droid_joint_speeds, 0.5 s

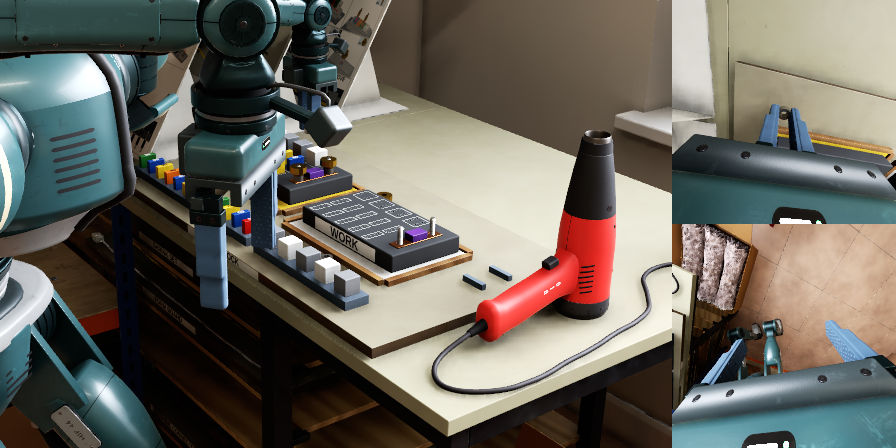R joints -20 134 33 103 -49 86 -148, 405 -299 1092, 0 0 -100, 0 -100 0, 110. L joints 85 104 -101 49 101 -80 -5, 141 789 842, -1 0 -100, 78 -63 0, 15. Torso joints 327. Base. Camera 701 -1093 1491, -24 89 -40, 96 26 1

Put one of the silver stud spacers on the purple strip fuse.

[0.00, 0.00, 0.00, 0.00, 0.00, 0.00, 0.00, 0.00, -0.08, 0.18, 0.47, 0.86, -0.23, -0.29, 0.71, 1.00, 0.000, 0.000, 0.000, 0.000]
